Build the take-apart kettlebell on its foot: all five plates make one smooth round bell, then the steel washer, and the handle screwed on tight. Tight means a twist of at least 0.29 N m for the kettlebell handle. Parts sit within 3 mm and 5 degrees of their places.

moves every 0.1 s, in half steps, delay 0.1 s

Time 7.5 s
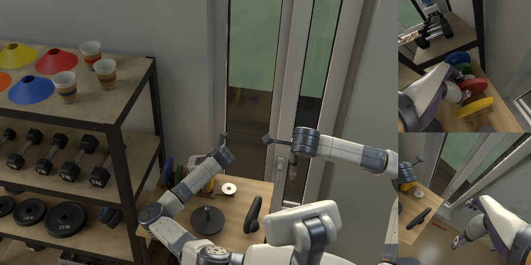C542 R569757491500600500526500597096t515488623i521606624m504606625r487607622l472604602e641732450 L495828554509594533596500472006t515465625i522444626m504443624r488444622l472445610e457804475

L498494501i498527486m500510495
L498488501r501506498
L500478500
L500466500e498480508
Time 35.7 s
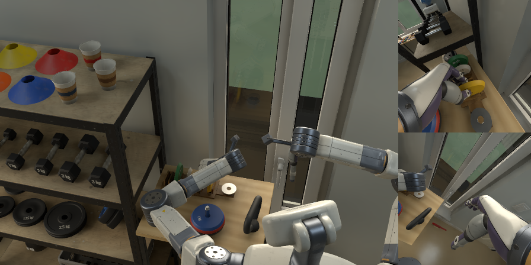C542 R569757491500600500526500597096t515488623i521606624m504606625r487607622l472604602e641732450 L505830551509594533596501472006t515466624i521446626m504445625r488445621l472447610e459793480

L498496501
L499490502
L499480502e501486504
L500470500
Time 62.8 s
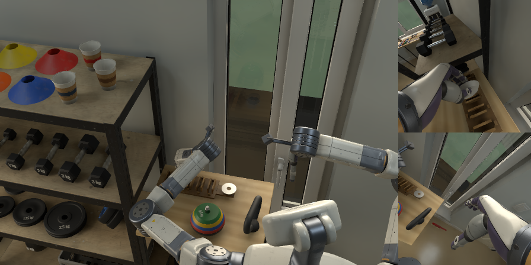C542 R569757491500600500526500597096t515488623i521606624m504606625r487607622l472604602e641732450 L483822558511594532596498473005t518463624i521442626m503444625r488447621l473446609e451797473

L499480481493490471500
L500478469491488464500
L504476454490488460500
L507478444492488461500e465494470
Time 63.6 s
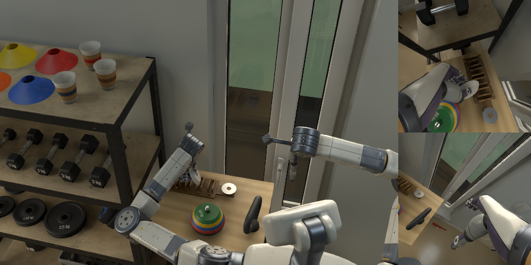C542 R569757491500600500526500597096t515488623i521606624m504606625r487607622l472604602e641732450 L487815540547583528588454489005t517463624i521442626m503444625r488447621l473446609e441795465

L514492411495486459500
L514496411497488460500
L512498416498488460500
L515500423498490462500
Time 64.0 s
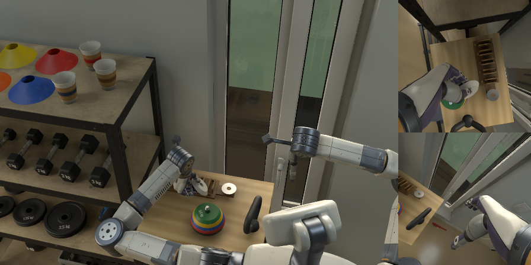C542 R569757491500600500526500597096t515488623i521606624m504606625r487607622l472604602e641732450 L491813521567566533570429499005t517463624i521442626m503444625r488447621l473446609e425783444

L515504429498490462500t500459476e467312400
L514506433498488460500
L508512442501486459500
L502516453503486459500
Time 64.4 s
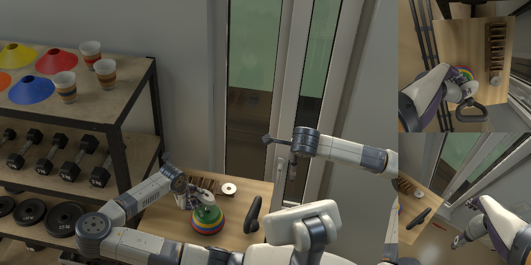C542 R569757491500600500526500597096t515488623i521606624m504606625r487607622l472604602e641732450 L494814509579547538550413504005t517463624i521442626m503444625r488446621l473446609e421752426

L500518471504488464500
L498516485504490472500
L498510493501494482500
L499504498
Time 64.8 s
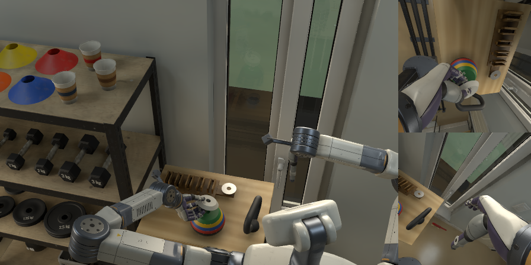C542 R569757491500600500526500597096t515488623i521606624m504606625r487607622l472604602e641732450 L494817505584530545531405505005t517463624i521442626m503444625r488446621l473446609e421748420

Lt500460477i498528486
hold
hold
L500506500501502502500
L499512502505502505500
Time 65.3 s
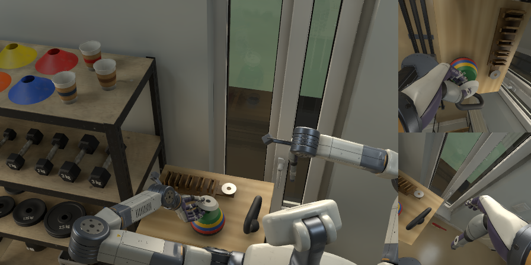C542 R569757491500600500526500597096t515488623i521606624m504606625r487607622l472604602e641732450 L494817505584530545531405505005t517463624i521442626m503444625r488446621l473446609e421748420

L501516502504502507500
L501516502504502507500
L500514500
L500514500
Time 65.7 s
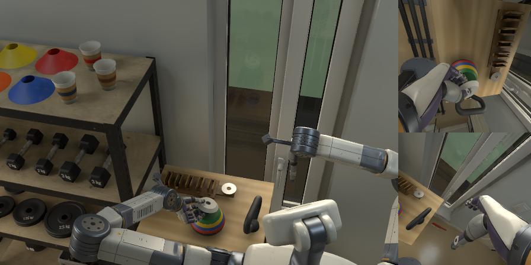C542 R569757491500600500526500597096t515488623i521606624m504606625r487607622l472604602e641732450 L494821505584533544535406502005t517463624i521442626m503444625r488446621l473446609e421748422

L500512500t499460477i498528485
L500512500
L500512500
L500512500t499469485i498522490m501510495r500504499
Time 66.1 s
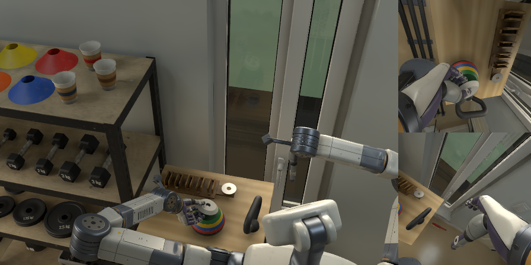C542 R569757491500600500526500597096t515488623i521606624m504606625r487607622l472604602e641732450 L494823505584532544535406502005t516463624i521442626m503444625r488446621l473446609e421749423

L500504500487494501500t499489496i499508497m501504498r500501499
L498498499476488504500t500501500i499499500m500499500r500499500l500499500
L494496498474488505500t500502500i498496500m500497500r500497499l500496500
L489498495479492507500t500504500i499494500m499495500r500496500l500494500
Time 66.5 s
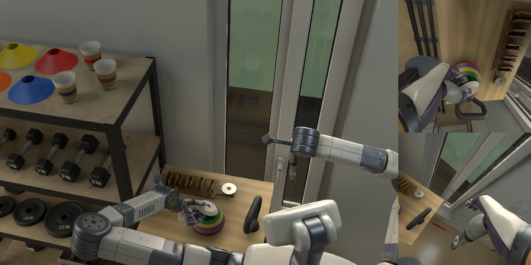C542 R569757491500600500526500597096t515488623i521606624m504606625r487607622l472604602e641732450 L494824505580540545537408515010t516466624i521440626m504442625r487444622l473445609e421751425

L483500493488496505500t499510500i500489500m500489500r501489499l500487500
L486504492t499509500i500491500m500491500r500489500
L486506492t499505500i500496500r500493500l500491500
L488506492t499500500i500502500m501500500r500497500
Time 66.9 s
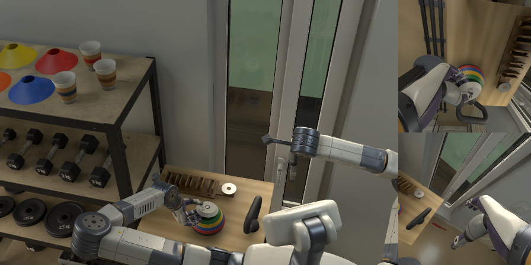C542 R569757491500600500526500597096t515488623i521606624m504606625r487607622l472604602e641732450 L491825504578544544538410521029t515475624i521430626m503431626r487433621l473432609e421750424

L486504492
L484500491m501503499r500501500
L480496488t500499500m500504499r500501500
L480494488m500502500
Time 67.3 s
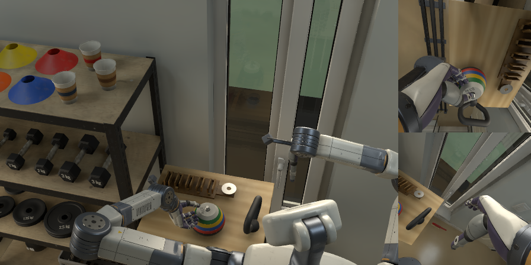C542 R569757491500600500526500597096t515488623i521606624m504606625r487607622l472604602e641732450 L488825502579543544538410521025t515473624i521434626m504433625r488433621l473431609e422747422

L486496490
Lm500499500
L498502499
hold
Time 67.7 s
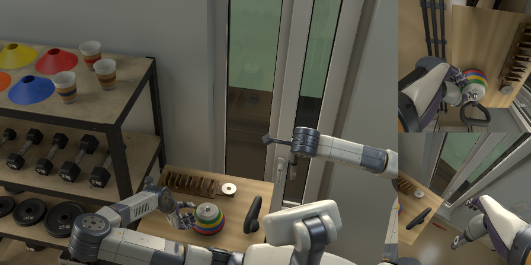C542 R569757491500600500526500597096t515488623i521606624m504606625r487607622l472604602e641732450 L486825501579544544538410521024t515473624i521434626m504434625r488433621l473431609e422745420

hold
hold
L500496500503508505500t500506500i500494500m500494500r500494500l500494500
L499492502506516508500t500518500i500482500m500482500r500486501l500482500
L498488506511526511500t500522500i500478499m500478500r500479500l500479499
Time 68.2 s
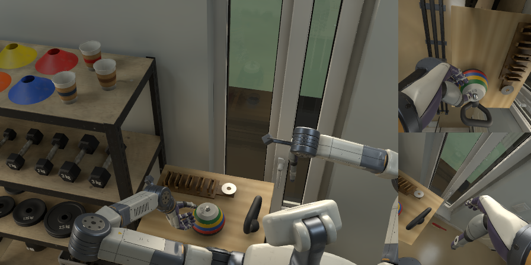C542 R569757491500600500526500597096t515488623i521606624m504606625r487607622l472604602e641732450 L486824501579545541542411517037t515479624i521427626m504427625r488427622l473424610e422745420

L498486508515532514500i500484499m500484500r500485500
L501486511517534515500r500490499
L506486514517534515500i500498500
L509488519517534515500r500498500l500501500
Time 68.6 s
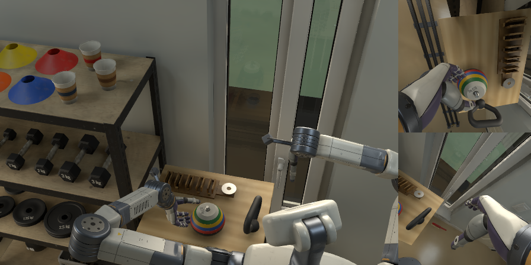C542 R569757491500600500526500597096t515488623i521606624m504606625r487607622l472604602e641732450 L486822502583549528552414498069t515495624i521411625m504411625r488411621l473409608e422747421

L513488522516534517500
L516490523516534517500
L518490526516534517500l500501501
L519490528517534515500
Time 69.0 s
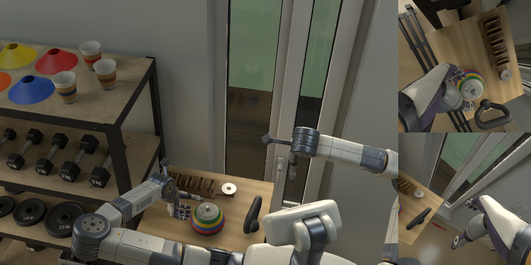C542 R569757491500600500526500597096t515488623i521606624m504606625r487607622l472604602e641732450 L489820506581556514558422475070t515496624i521411625m504411625r488410622l473410609e421753425

L521492529515534514500
L525494532515532514500l500498500
L528494535517532515500
L530494535517534515500
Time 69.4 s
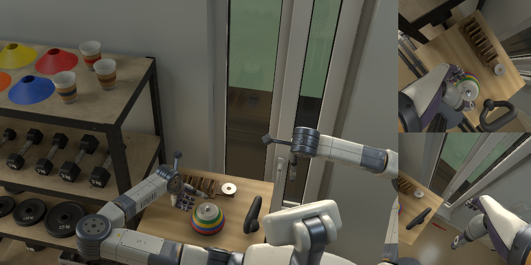C542 R569757491500600500526500597096t515488623i521606624m504606625r487607622l472604602e641732450 L493818512577564502557432454070t515496624i521411625m504411625r488410622l473410609e421764433

L530496535517534515500
L532498536517534515500
L533500538516534517500
L535500539516534517500
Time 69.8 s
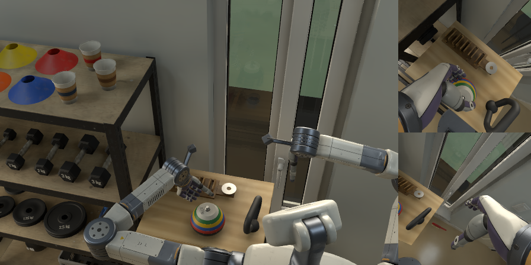C542 R569757491500600500526500597096t515488623i521606624m504606625r487607622l472604602e641732450 L499818519569572492551444434070t515496624i521411625m504411625r488410622l473410609e424781443

L535500539517534515500
L536502537517534515500
L534504536517534515500
L536506537516534517500
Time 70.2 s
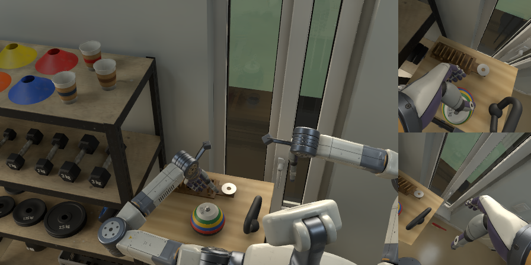C542 R569757491500600500526500597096t515488623i521606624m504606625r487607622l472604602e641732450 L505819526558580485538457418070t515496624i521411625m504411625r488410622l473410609e432792453

L536506537517534515500
L536506537517534515500
L532508534517532515500
L533510532517532515500
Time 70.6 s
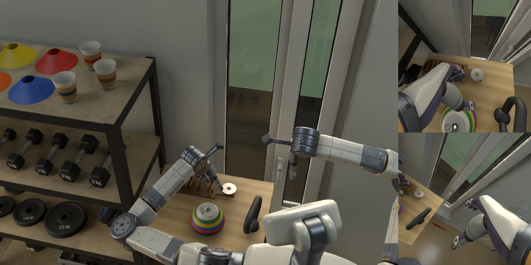C542 R569757491500600500526500597096t515488623i521606624m504606625r487607622l472604602e641732450 L512820533546587482522470407070t515496624i521411625m504411625r488410622l473410609e439798461

L533512532519534515500
L531514531517534515500
L529514529516534517500
L526516526516534517500
